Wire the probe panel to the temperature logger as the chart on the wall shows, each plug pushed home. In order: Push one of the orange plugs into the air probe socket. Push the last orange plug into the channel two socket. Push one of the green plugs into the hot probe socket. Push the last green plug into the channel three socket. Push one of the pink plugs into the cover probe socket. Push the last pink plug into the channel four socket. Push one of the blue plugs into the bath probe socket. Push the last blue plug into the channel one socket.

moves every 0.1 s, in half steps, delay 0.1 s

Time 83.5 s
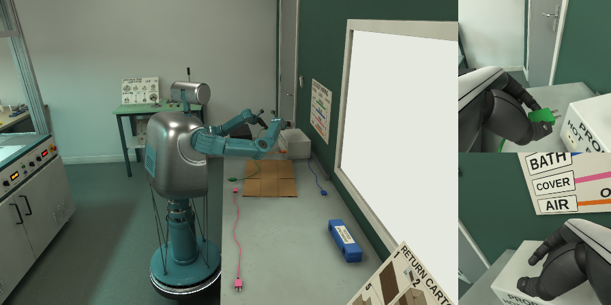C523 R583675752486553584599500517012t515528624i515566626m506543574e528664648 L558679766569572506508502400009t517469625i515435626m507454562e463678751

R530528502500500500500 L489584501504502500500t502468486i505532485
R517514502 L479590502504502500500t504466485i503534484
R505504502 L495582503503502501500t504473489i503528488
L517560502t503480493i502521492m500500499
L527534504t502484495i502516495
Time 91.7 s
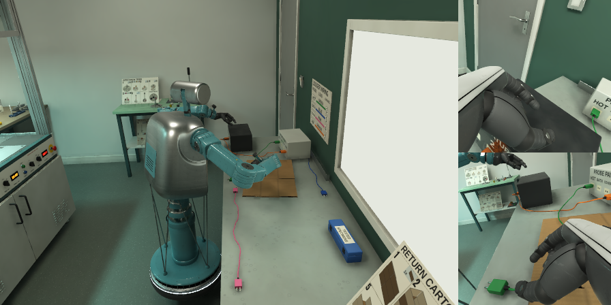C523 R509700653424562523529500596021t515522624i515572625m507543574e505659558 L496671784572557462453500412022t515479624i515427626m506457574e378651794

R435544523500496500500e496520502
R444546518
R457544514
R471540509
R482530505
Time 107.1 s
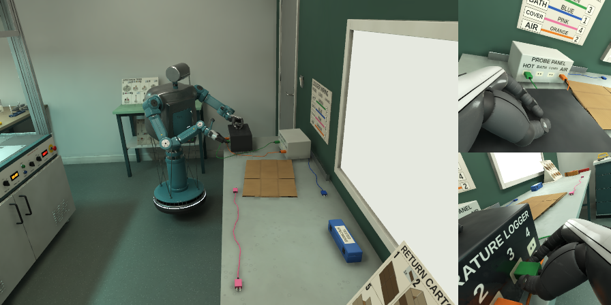C523 R483704783584554502507493400009t515530624i515563625m507545563e375708793 L506684789503552415400501497000t519466623i517444622m507456567e487684898

R497504499 Li499491503m500500503
R496504500 Li498491502m500500503
R496502500 Lt496505501
Lm500500502
R502502499 Li498491503
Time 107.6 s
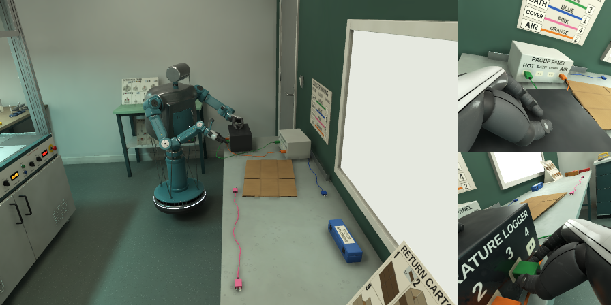C523 R482704783584554502507493400009t517530624i515563625m507545563e374708793 L506684789503552414400501497002t519467623i517444622m507456571e488684898

R504502498 Lm500500501
R506500499e502494492
Rt499526490i505473489e502494492 Lm500500501
Rt499520494i504479493m499500499
Rt499523492i504476491
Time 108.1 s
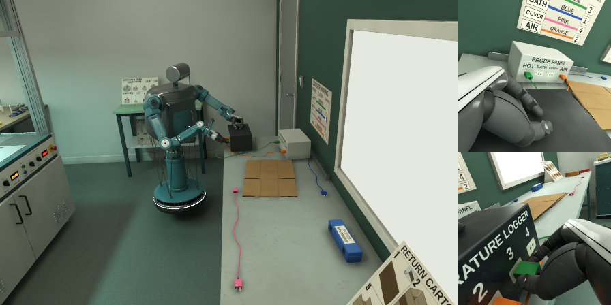C523 R483704783584554502507493400009t516530624i515564625m507545563e374707792 L506684789503552414400501497003t519468624i517443623m507456573e487684898

Rt500526490i505472488
Rt500521492i504477491 L502516499i498491503
R502502499t500507498i501492498 L503498501t496511501i498484503
R498500501t500499500i500501500 L509478504505498502500t496523501i498472503m500500501
Rt500499500i500502500 L529460525507498501500t498529500i499468501
R497498499t500498500i501502500 L547454550510500502500t500523500i500477500m500500501e530462536
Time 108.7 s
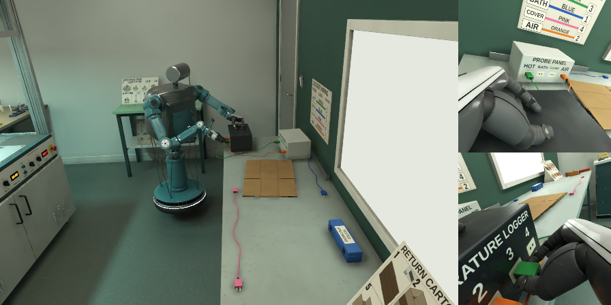C523 R483704783584554502507493400012t516528624i515566626m506545562e374707792 L509680791503555416400500496036t515488625i515418626m507456573e489681898

R491488500t500498500i501502500 L562470569512500501500i500488499e531462558
R483474498500498500500t500494500i501505500m500500502 L570486576512498501500e526470570
R472464494t500493500i500507500m500498507 L574496579512498501500e521474573
R462454488t499495500i499504500m500498508 L574496579512500501500e515472571
R452452478501496502500m500498508 L575496580512500501500e512470569
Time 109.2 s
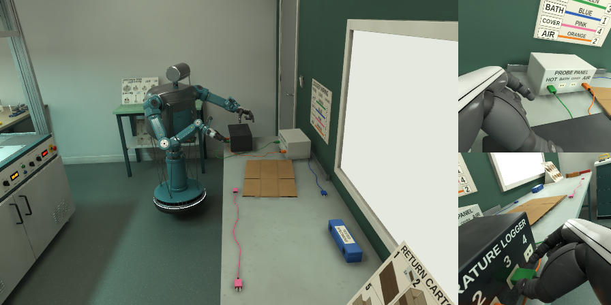C523 R478698782584554503508493401021t516522624i516572626m506544566e371707789 L525676810504562422400500495055t516501625i515406625m507456574e496673916

R444454467501494502500m500500506 L575496580512498501500e507470564
R441462457501492502500m500501503 L574498579512498501500e504470559
R440468451504492503500m500500502 L574496579512498501500
R438472447504492503500m500500502 L575496580512498501500
R438472447503492501500 L576496579512498501500
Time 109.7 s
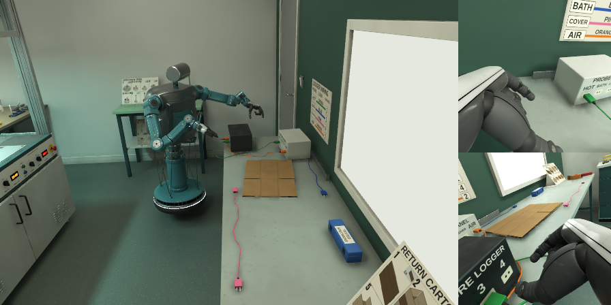C523 R462687772583555509514495401022t515521624i515573626m506543573e358703778 L545675831504570429400500494055t516501625i515406625m507456574e497665931

R440472446501492502500e431468455 L575498580512498501500
R440472448502492504500e428460454 L574498579512498501500
R440470448504492503500e426458460 L574496579512498501500
R438472447503492501500e421456467 L574496579512498501500
R438472447503492501500e420452473 L575498580513498500500
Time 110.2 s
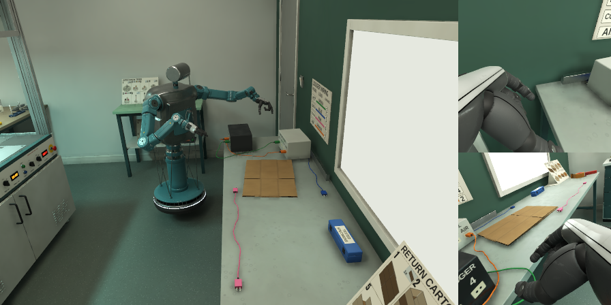C523 R446679758581556517522498402022t515521624i515573626m506543574e338693767 L565674853504578437400500493055t516501625i515406625m507456574e496659939

R440472448501492502500e422446478 L574496579513498500500
R446474454501494502500 L569496574512498501500
R454478461503494501500 L564498568510498502500
R465482469503494501500 L552500554509498500500
R474488477 L539500538506500499500
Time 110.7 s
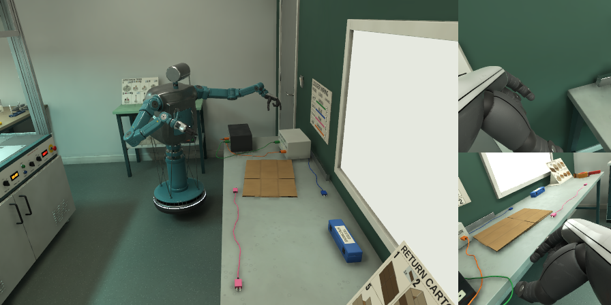C523 R431672746579557523528500404022t515521624i515573626m506543574e321680763 L583674873504584445400499492055t516501625i515406625m507456574e498655936

R486494487 L519500519
R495498496 L506500508502498499500
hold
hold
Lt510510499i506494500m499505501
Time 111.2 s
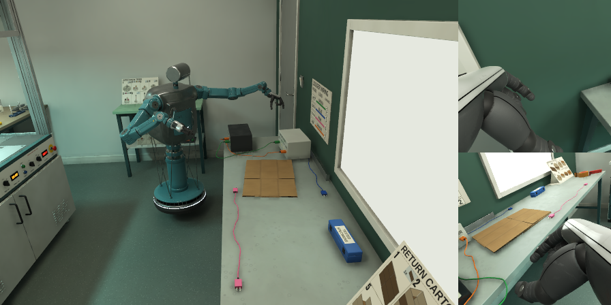C523 R429671744579557524529500404022t515521624i515573626m506543574e319679763 L587674877505585447400500491055t516501625i515406625m507456574e499654935

Lt513518496m499501506
Lt513522493m499497510
Lt514519490m499496510
Lt515513492m499495510
Lt513507494m500494510
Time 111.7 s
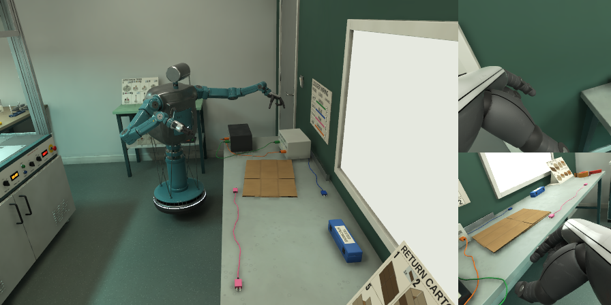C523 R429671744579557524529500404022t515521624i515573626m506543574e319679763 L587674877505585447400500491082t533525617i521400626m505456584e499654935

Lt509503496m500493510
Lt512503495m500492510
Lt513501495m500491509
Lt512500496m500490509
Lt513501494m500489508
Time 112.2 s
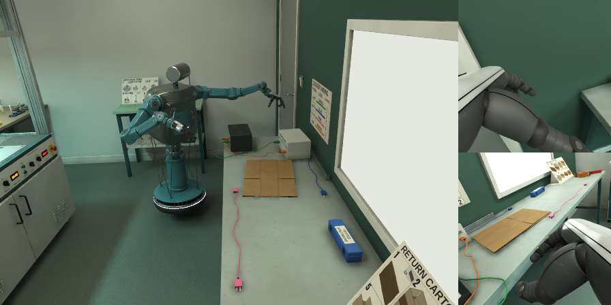C523 R429671744579557524529500404022t515521624i515573626m506543574e319679763 L587674877505585447400500491091t555527610i521400626m505443601e499654935

Lt512500494m500489507
Lt513501492m500488507
Lt513502491m499487506 B503497500
Lt511500493m499487505 B509492500
Lt510499493m500490504 B515486500
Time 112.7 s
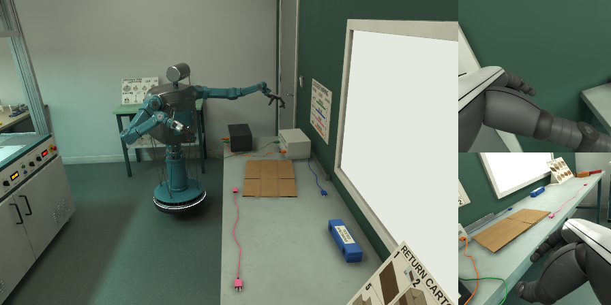C523 R429671743579557524529500404022t515521624i515573626m506543574e320679761 L587674876505585447400500491096t574524603i521400625m505426611e499654932

Lt511501489m500493504 B521481500
Lt511501489m500495504 B526476501
Lm500496504 B531471501
Lt506499495m500496503 B536467500
Lt506498495m500495503 B540463500
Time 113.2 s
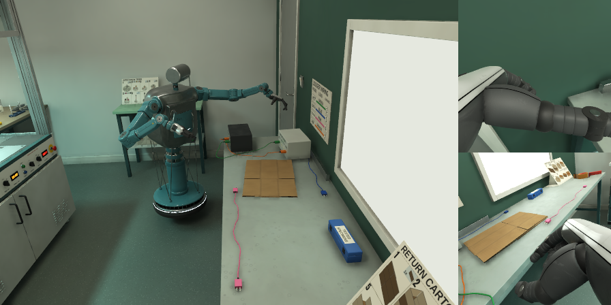C523 R432671724579557524529500404022t515521624i515573626m506543574e322679740 L589674858505585447400500491096t589523590i521400626m504415618e502654912

L501500497t507497494m500495503 B543460501
Lt508497492m500495503 B546457501
Lt508497492m500495503 B548455501
Lt507497492m500495502 B549454501
Lt507497491m500495502 B550454501
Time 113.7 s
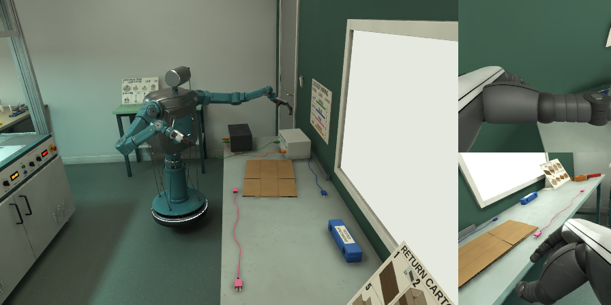C523 R436671690578557524529500404022t515521624i515573626m506543574e327679705 L594674824505585447400500491096t600516581i521400626m504407623e506654877

Lt507498488m500495502 B551453500
Lt506497490m500495502 B550454500
Lt505497492m500497501 B548455501
Lt503498495 B546457501
Lt503498496 B543460501
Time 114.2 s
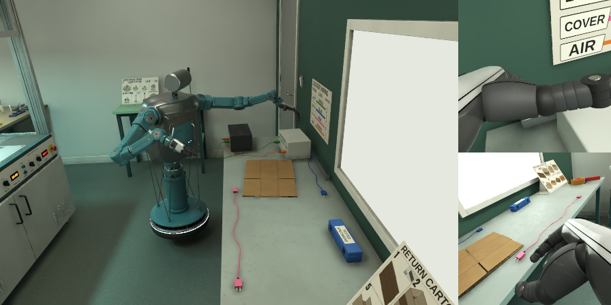C523 R442671653578557524530500405022t515521624i515573626m506543574e332679668 L599674787505585447400500491096t609513567i521400625m504400625e511654840

Lt504497494 B540464501
Lt504496493 B536467500
Lt505495489 B531471500
Lt505495488 B525476500
Lt504496491 B520481501
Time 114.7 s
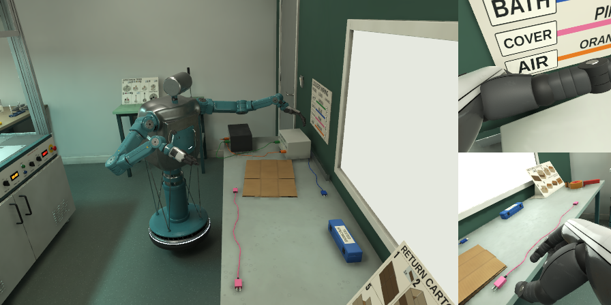C523 R446671625578557525530500405022t515521624i515573626m506543574e336679642 L603674760505585447400500490092t616507556i521400625m504400625e514654815

Lt503496492 B515486501
Lt503495490 B509492500
Lt503494488
hold
Lt502496492
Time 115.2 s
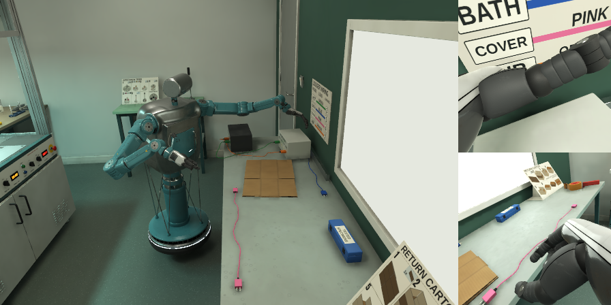C523 R447671618578557525530500405022t515521624i515573626m506543574e337679636 L604674753505585447400500490084t621499540i521400626m504400625e515654809

hold
hold
hold
L500502500
L505518497t500501499
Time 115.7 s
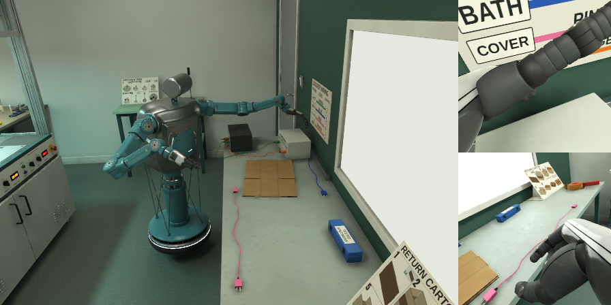C523 R447671618578557524530500405022t515521624i515573626m506543574e337679636 L604674753505585447400500490080t623495534i521400625m504400625e515654809

L512534493
L515546494500502500500
L513550495
L507552496
L499550498
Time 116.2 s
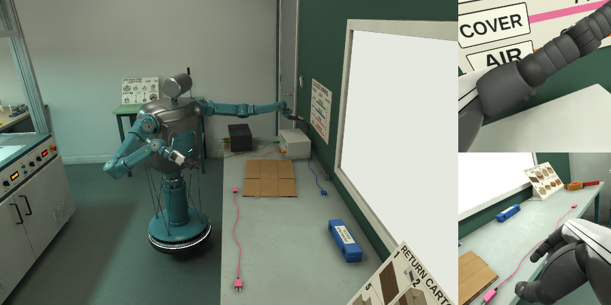C523 R447671618578557525530500405022t515521624i515573626m506543574e337679636 L606685751504585447400500491079t623494535i521400625m504400625e515658806

L488540499
L479526500
L478512501
L475504500
L468502499i500504501
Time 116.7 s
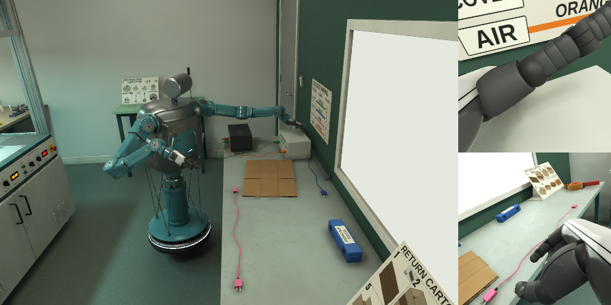C523 R447671618578557525530500405022t515521624i515573626m506543574e337679636 L602691751505585447400500491083t623494535i522394623m504399625e513661811

L456502498i499512503
L451500497i498518505m500506501
L452500494m499510501
L460502492m500513501
L464504492m500513501
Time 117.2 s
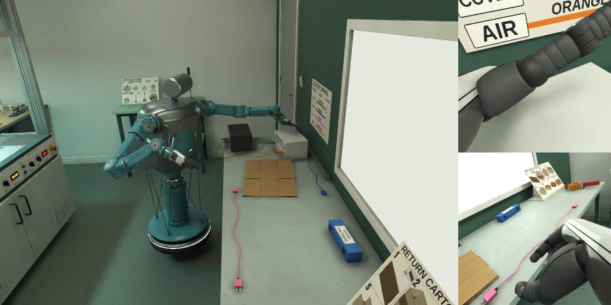C523 R447671618578557525530500405022t515521624i515573626m506543574e337679636 L594691752505585447400500490083t623494534i521394623m503400625e509661820

Lm501513500
Lm501513500
Li500513503m502511500
Li499514503m502508500
Li499514502m502505499
L492504493i499515502m502503499
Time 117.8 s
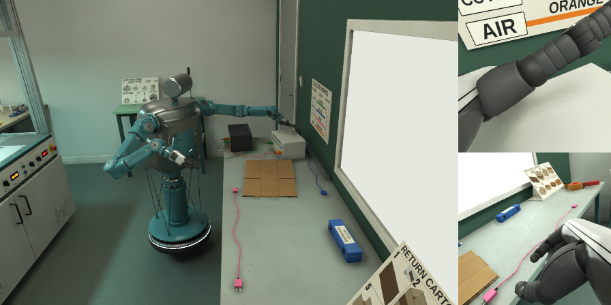C523 R447671618578557524530500405022t515521624i515573626m506543574e337679636 L592691752505585447400500490078t623495534i520400625m505403626e508661822

L498504492m501500499
L502504492m500498500
L505502493m498495500
L508490494
L511472494m499498500
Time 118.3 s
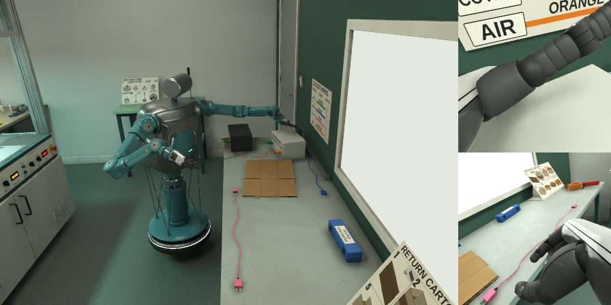C523 R447671618578557524530500405022t515521624i515573626m506543574e337679636 L594691752505585447400500491076t623495534i519408626m504399625e509661819

L507448496m500501500
L500432500
L496430500e508472498
L496438500
L498460501
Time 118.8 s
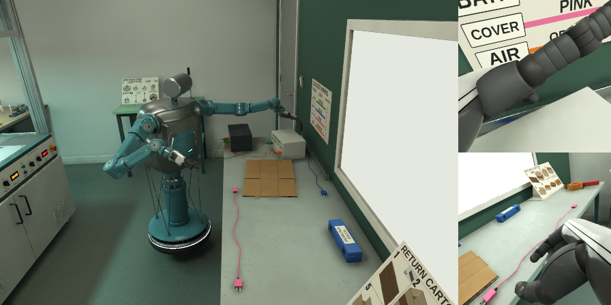C523 R447671618578557524530500405022t515521624i515573626m506543574e337679636 L594675751505585447400500491073t623495534i520413627m504400625e512656817

L500484500
hold
hold
L482496487497500499500t494509522i496497498m500534490
L463492472496500500500t475517552i495503498m502556456
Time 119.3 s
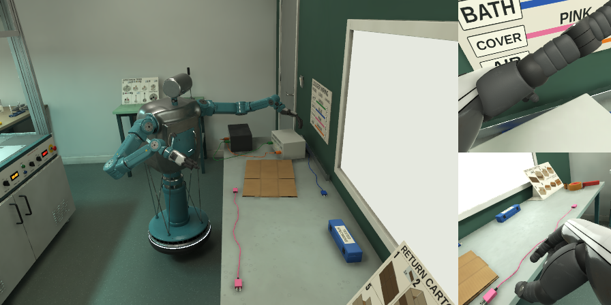C523 R447671618578557525530500405022t515521624i515573626m506543574e337679636 L593673750505584446400500491071t622497538i519413627m504408624e512655818

L444486459494502501500t449516572i496507499m502549450
L431482446491502500500t421504566i498512500
L421480440491502500500t414490542i500512500
L415480439491502500500t439487518i500505500
L413480435489504501500i500504500
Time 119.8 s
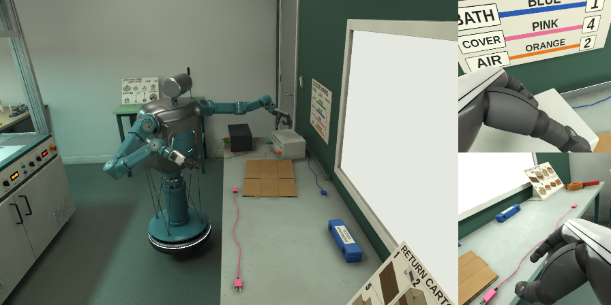C523 R447671618578557525530500405022t515521624i515573626m506543574e337679636 L574668736505580441400500492048t524504625i515426625m506457574e510656821

L413480435489504501500t491491500e504502491
L413478435491504500500t498491500
L415478434490502498500t500490500
L415480434489502501500t500491500
L414480437489504501500t500491500
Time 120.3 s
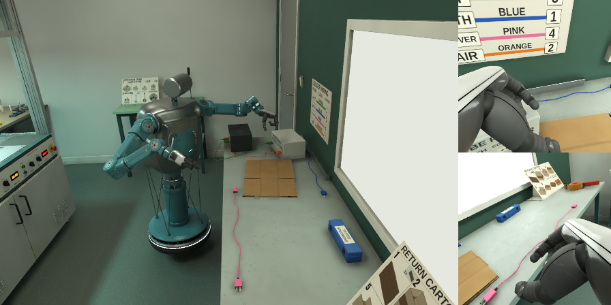C523 R447671618578557524530500405022t515521624i515573626m506543574e337679636 L551662718504574433400500494034t515490625i515427626m506457574e512659814

L414480437489504501500t500490500
L415480434491504500500t500501500i500502500e514508438
L415480434491502500500t500493499i501510498m500500499
L413478435490502498500t500498500i500501500m500499500
L414480437488504499500t500494500i500498500
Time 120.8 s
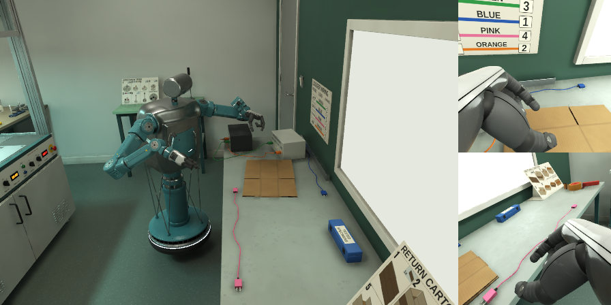C523 R447671618578557524530500405022t515521624i515573626m506543574e337679636 L528656701502568426400500496022t515482624i516433625m506457573e516662796

L416480436489504501500t500497500m500500501
L415480434491502500500e498496406
L413478435490502498500e491490403
L413478435490502498500e485492404
L416480436491502500500e476492404
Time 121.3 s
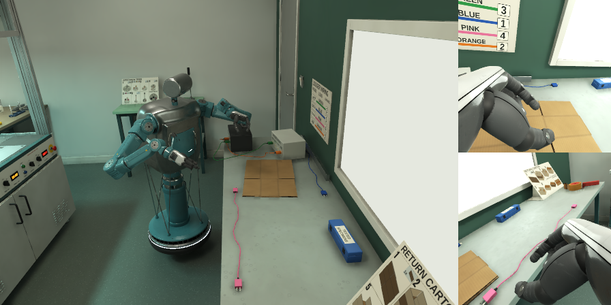C523 R447671618578557524530500405022t515521624i515573626m506543574e337679636 L505650683501560420400500499022t515479624i515428625m506457574e514661771

L420482439491502500500e474490412
L425482445491502500500e471488420
L441486457493502499500e473490437
L458490468494502501500e479492457
L477496483e489496479
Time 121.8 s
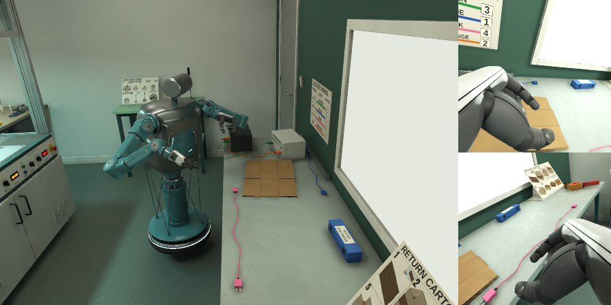C523 R447671618578557524530500405022t515521624i515573626m506543574e337679636 L486646669500554416400500500022t515479624i515428625m506457574e507658751

L493498495e494500494
hold
hold
hold
B502498500
B505493500
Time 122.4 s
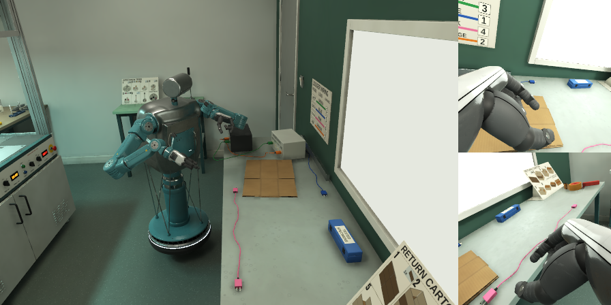C523 R447671618578557524530500405022t515521624i515573626m506543574e337679636 L486645669499554416400500501022t515479624i515428625m506457574e506658750

B509487500
B512482500
B516477500
B519472499
B522467499
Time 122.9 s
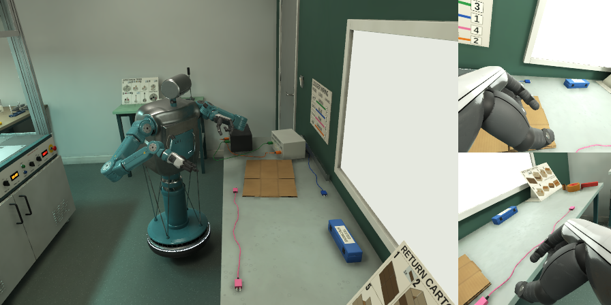C523 R446671607578557524530500405022t515521624i515573626m506543574e336679623 L485645658499554416400500501022t515479624i515428625m506457574e505658737

B526463500
B529460500
B531456500
B532453499
B534450499
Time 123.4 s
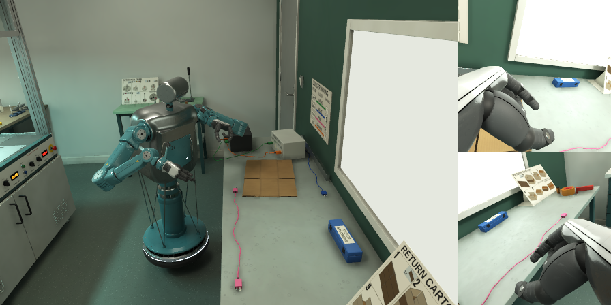C523 R443671580578557524530500405022t515521624i515573626m506543574e333679595 L483645630499554416400500501022t515479624i515428625m506457574e503658709

B537447500
B539445500
B539444499
B540443499
B540442500
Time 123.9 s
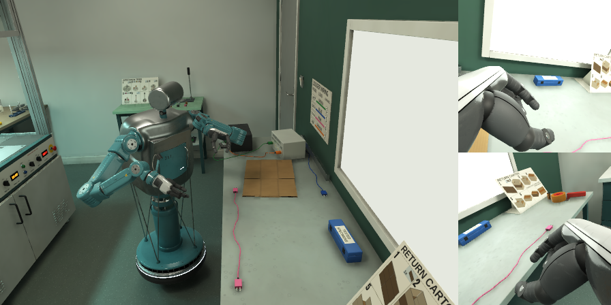C523 R440671543578557524529500404022t515521624i515573626m506543574e330679557 L480646593499554416400500501022t515479624i515428625m506457574e500658671

B540441500
B540441499
B540442499
B540444499
B538446500
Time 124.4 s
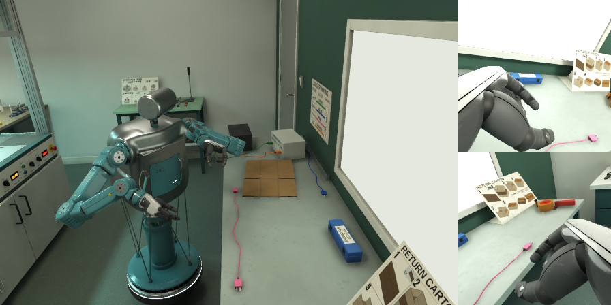C523 R436671503578557524529500404022t515521624i515573626m506543574e326679518 L476645554499554416400500501022t515479624i515428625m506457574e496658631

B536448500
B535450499
B533453499
B531456500
B528460500
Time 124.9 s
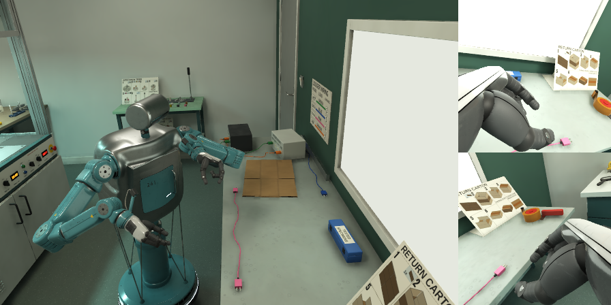C523 R433671469579557524529500404022t515521624i515573626m506543574e323679485 L473646519499554416400500501022t515479624i515428625m506457574e493658598

B525464500
B522468500
B519473499
B515478499
B512482500
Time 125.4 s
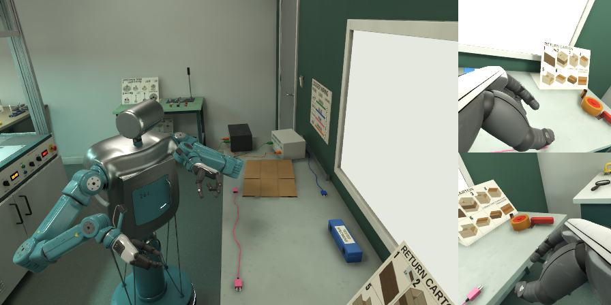C523 R431671447579557524529500404022t515521624i515573626m506543574e321679465 L471646497498554416400500502022t515479624i515428625m506457574e492658577

B509487500
B505493500
hold
hold
hold
